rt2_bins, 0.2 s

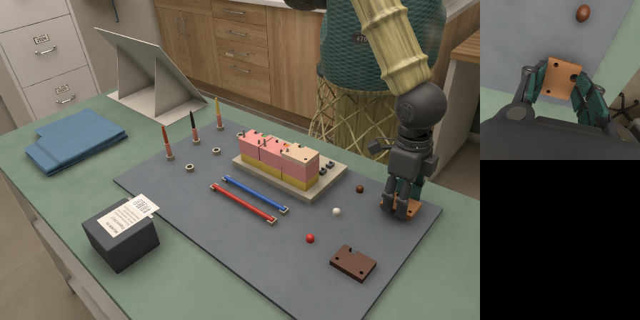R 662 202 38, 0 0 -100, -96 29 0, 54. Base. Camera 1342 215 618, -70 -42 -58, -45 89 -10

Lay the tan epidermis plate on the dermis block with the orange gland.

0 127 115 144 128 128 128 155 128 128 128
